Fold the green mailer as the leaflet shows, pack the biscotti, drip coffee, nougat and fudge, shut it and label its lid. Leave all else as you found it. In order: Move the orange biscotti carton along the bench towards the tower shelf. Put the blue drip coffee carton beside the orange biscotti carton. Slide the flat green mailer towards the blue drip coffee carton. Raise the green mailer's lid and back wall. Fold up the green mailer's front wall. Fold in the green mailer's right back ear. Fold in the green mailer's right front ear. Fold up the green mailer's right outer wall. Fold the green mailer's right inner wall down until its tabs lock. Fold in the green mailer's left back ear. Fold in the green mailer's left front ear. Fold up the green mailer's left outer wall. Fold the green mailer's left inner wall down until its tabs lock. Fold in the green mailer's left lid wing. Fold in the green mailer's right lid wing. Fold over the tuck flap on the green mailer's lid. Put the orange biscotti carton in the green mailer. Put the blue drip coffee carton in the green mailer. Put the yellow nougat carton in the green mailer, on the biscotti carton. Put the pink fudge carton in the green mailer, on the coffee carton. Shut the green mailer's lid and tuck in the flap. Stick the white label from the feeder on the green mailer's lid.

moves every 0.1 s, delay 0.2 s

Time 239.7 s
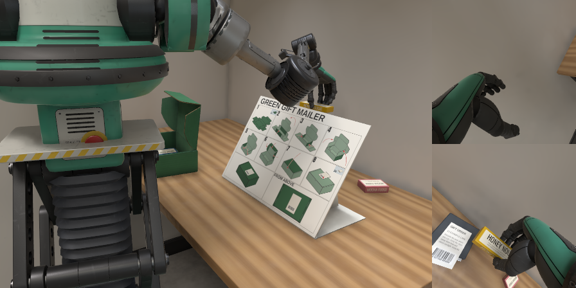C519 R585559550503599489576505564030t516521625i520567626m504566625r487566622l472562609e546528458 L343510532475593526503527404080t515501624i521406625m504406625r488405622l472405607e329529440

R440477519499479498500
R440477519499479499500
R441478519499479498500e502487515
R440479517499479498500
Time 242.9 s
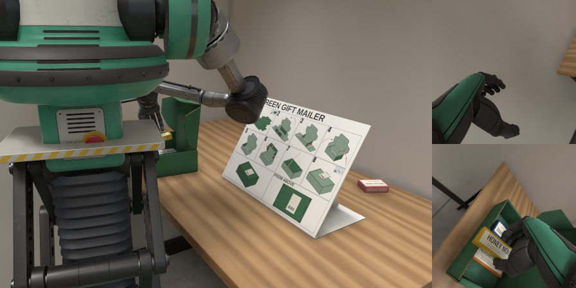C519 R445588534527596505458507591030t515521624i520566626m504566625r487566622l472562609e520544474 L343510532475593526503527404080t515501624i521406625m504406625r488405622l472405607e329529440

R515502506
R528506512500501500500
R532513514t501514497i500492498
R525521511500501502500
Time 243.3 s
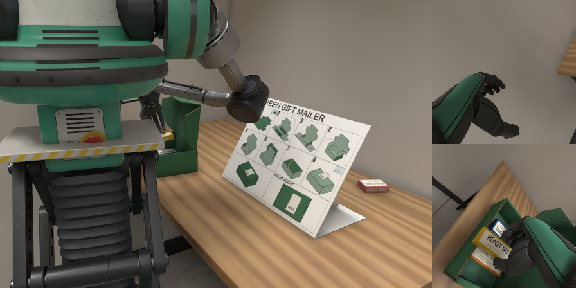C519 R448589536527596505458507591030t515521624i520566626m504566625r487566622l472562609e521544474 L342510532476593526503527404080t515501624i521406625m504406625r488405622l472405607e329529440

R516529507499501502500
R509533504499501503500
R504529502
R502522500500500502500
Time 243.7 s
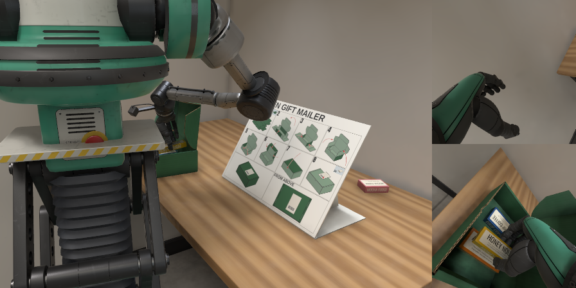C519 R457598540525597503460507591030t516521624i521567626m504566625r487566622l472562609e527541471 L343510532475593526503527404080t515501624i521406625m504406625r488405622l472405607e329529440

R501517500499500503500
R501514500
R501509500
hold
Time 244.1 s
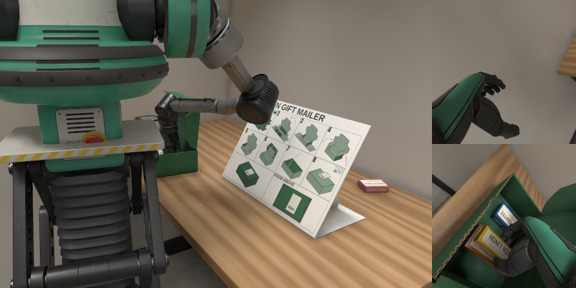C519 R458607541521598502459507591030t515520624i521566626m504566625r487565622l472562609e527543469 L343510532476593526503527404080t515501624i521406625m504406625r488405622l472405607e329529440

R501507498499500500500
hold
hold
R500500501500500500500
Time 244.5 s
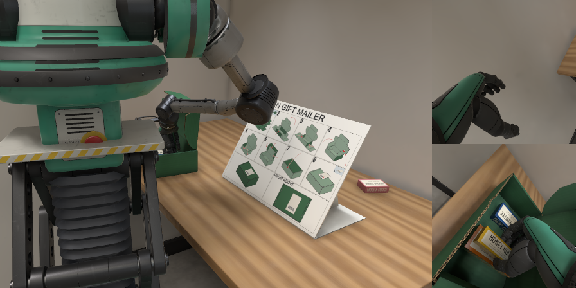C519 R458607541520598503459506591030t515520624i520565625m504565625r487565622l472562609e527543469 L342510531476593526503528404080t515501624i521406625m504406625r488405622l472405607e329529440

hold
hold
hold
hold
R500500500500500500500
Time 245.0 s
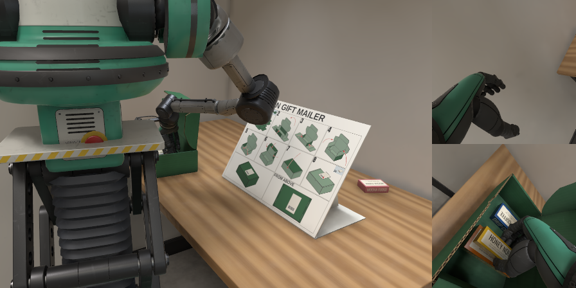C519 R458607541520598503459505591030t515520624i521566626m504566625r487565622l472562609e527543469 L342510531475593526503527404080t515501624i521406625m504406625r488405622l472405607e329529440

hold
hold
R500500500
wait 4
Rt502514497i500493498
Rt501506499i500497499m500499499
Rt500499500i500501500m500501500r500501500
Rm500501500l500501500
Rt500499500i500502500m500502500r500502500l500502500
Rt500498500i500502500m500502500r500503500l500503500
Rt500496500i500504500m500504500r500504500l500505500
Rt500492500i500511500m500511500r500512500l499514500
Rt500488500i500516500m500516500r500513500l500520500
